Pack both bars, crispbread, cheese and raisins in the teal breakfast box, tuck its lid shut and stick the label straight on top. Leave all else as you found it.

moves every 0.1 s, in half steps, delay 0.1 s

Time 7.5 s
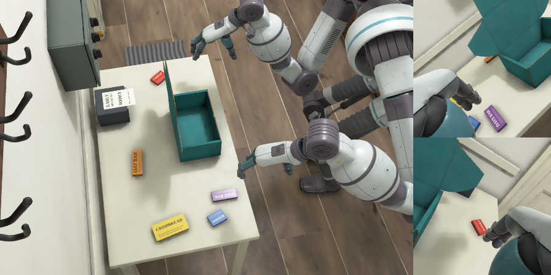C558 R512796529500600500400500502119t521486652i530630654m506630655e599835534 L549788404499600500600501497119t521513652i530370654m506370654e668795378

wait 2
R500502500 L500502500
Re512494503 Le506494504
Re518490505 Le508490508
Re522486507 Le510488510
R502504500e526486509 Le512488511
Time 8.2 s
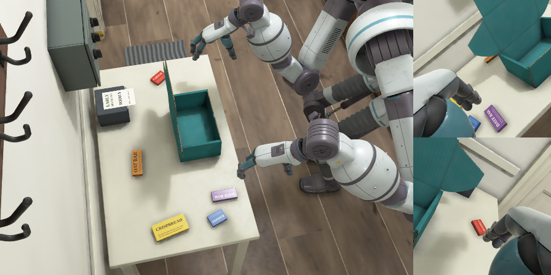C558 R512796529499600500400500502119t521486652i530630654m506630655e602833535 L549788404500600500600500497119t521513652i530370654m506370654e669793379

Re528482511 L500502500e514484511
Re533480513 Le515482513
Re535476515 Le517480515
R500504500e537474514 Le517478517
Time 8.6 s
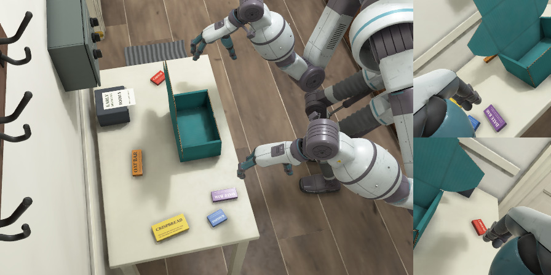C558 R512796529500600500400500502119t521486652i530630654m506630655e608829537 L549788404500600500600500497119t521513652i530370654m506370654e672789382

R500504500e539472514 Le517478517
Re539470514 Le517478519
Re537468516 L500502500e517476519
Re537468516 L502502502e517476519
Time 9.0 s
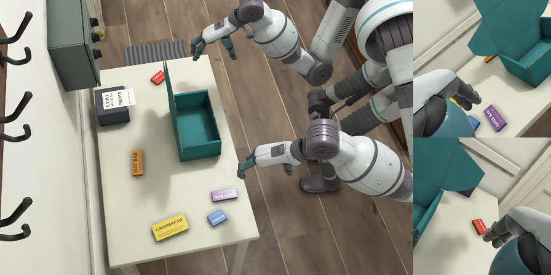C558 R512796529500600500400500502119t521486652i530630654m506630655e615823540 L549788404500600500600500497119t521513652i530370654m506370654e675784385

Re537466514 Le515476519
Re537464514 Le515476517
Re535464517 Le513476517
Re533464519 Le513476517
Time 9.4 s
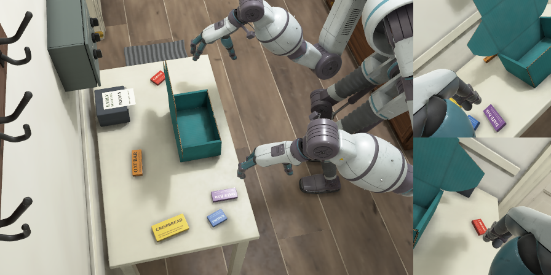C558 R512796529500600500400500502119t521486652i530630654m506630655e622816543 L549788404500600500600500497119t521513652i530370654m506370654e678779389

R502500500e529466515 L500500500e511478516
R502498500e522470511 Le507482514
Re516478509 L500498502e505488512
Re510482508 Le502490508
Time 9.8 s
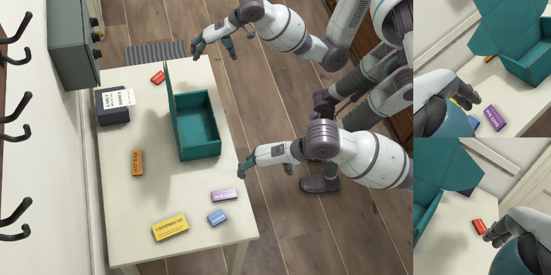C558 R512796529500600500400500502119t521486652i530630654m506630655e627809546 L549788404500600500600500497119t521513652i530370654m506370654e680776392

R500498500 L500498500
hold
hold
hold
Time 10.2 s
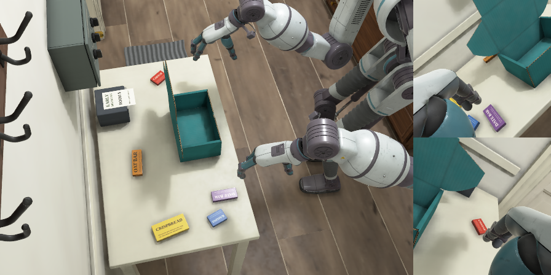C558 R512796529500600500400500502119t521486652i530630654m506630655e628809547 L549788404500600500600500497119t521513652i530370654m506370654e681775392

hold
hold
hold
R498498504 B500501500
R498498508 B500503501
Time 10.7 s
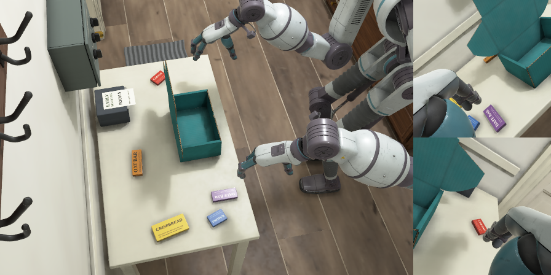C558 R512796529500600500400500502119t521486652i530630654m506630655e628809547 L549788404499600500600501497119t521513652i530370654m506370654e680775392

R499500514 B500505502
R499500518 B500507503
R499500524500502500500 B499509503
R499498528 B499510504
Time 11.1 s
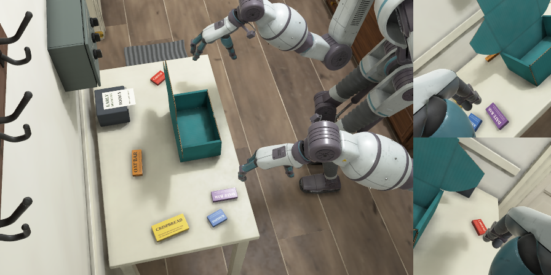C558 R512796529500600500400500502119t521486652i530630654m506630655e628809545 L550788401499600500600501498119t521513652i530370654m506370654e681775390

R501498532500502500500 B499511504
R500498536500502500500 B500513505
R498500540 B499515505
R498500540502502500500 B499515506
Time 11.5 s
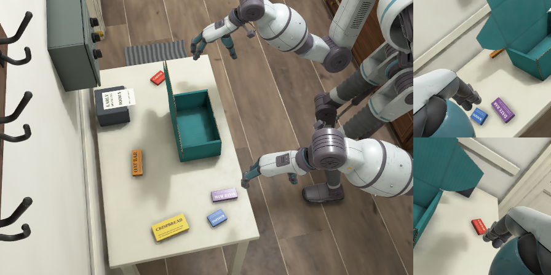C558 R512796529500600499400500502119t521486652i530630654m506630655e627810543 L552788394499600500600501500119t521513652i530370654m506370654e684775385

R500500542502504500500 B499516506
R500498546 B499517506
R500500548500502500500 B499517506
R498500548500502500500 B499517506
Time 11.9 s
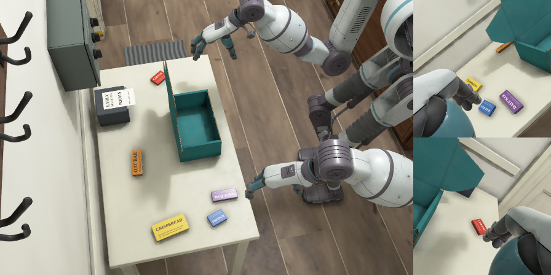C558 R512796529499600500400499502119t521486652i530630654m506630655e627811539 L555788385499600500600501501119t521513652i530370654m506370654e686775378

R500500546500504500500 B500517506
R498498546 B499517506
R500500544500502500500 B499516506
R500500542500502500500 B499515506
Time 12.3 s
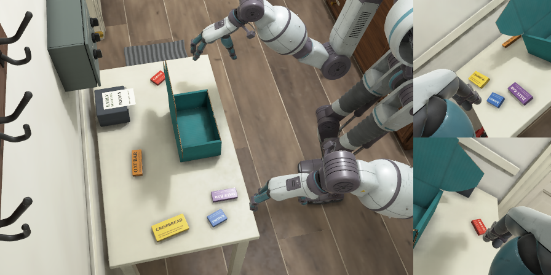C558 R512796529499600500400499502119t521486652i530630654m506630655e626812536 L557788376499600500600501503119t521513652i530370654m506370654e689775372

R500500540 B500514505
R498498536500502500500 B499513505
R497500532 B499511504
R499500528500502500500 B499510504
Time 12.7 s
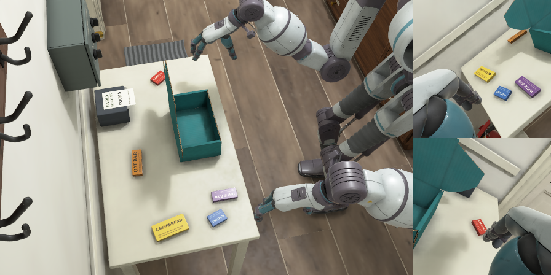C558 R512796529499600500400500502119t521486652i530630654m506630655e626812533 L560788370499600500600501504119t521513652i530370654m506370654e692775367

R501500524 B500508503
R501500518 B500507502
R499500512 B500505502
R498500508
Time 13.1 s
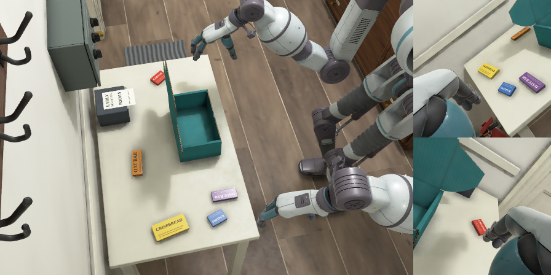C558 R512796529499600500400499502119t521486652i530630654m506630655e626813532 L561788366499600500600501505119t521513652i530370654m506370654e693775364

hold
hold
hold
hold
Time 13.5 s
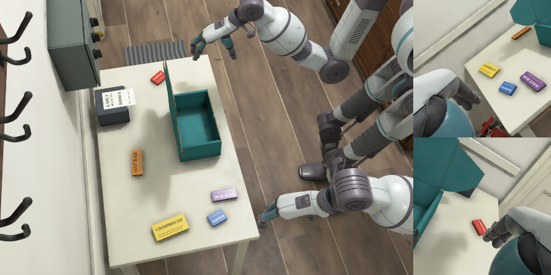C558 R512796529499600500400499501119t521486652i530630654m506630655e626813532 L561788366499600500600501505119t521513652i530370654m506370654e693775364

hold
R486506501502496504500t500502501i500498501m500497500e496504536 L484504501500496500500
R468514503506490510500t500506501i500494501m500494500e493508578 L464508506502492500500
R442532506509484518500t500509501i500491501m500491500e491510626 L436516507502488502500
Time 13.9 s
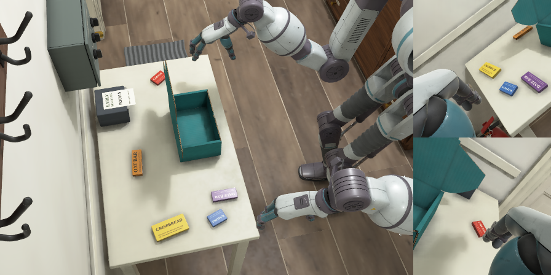C558 R509797529496600502400497498117t521489653i530626655m506627654e625813539 L558789366499600500600500508119t521514652i530370654m506370654e690775363

R424546507509480526500t500510501i500490500m500490500e493502660 L414524506502488502500
R418556509503476526500t500510500i500491500m500489500e488490683 L402532502502486502500
R422552511495470522500t500510500i500491500m500489500e483478663 L398532502502484504500
R428544513489464514500t500510500i500491500m500490500e477474619 L398536504502482504500
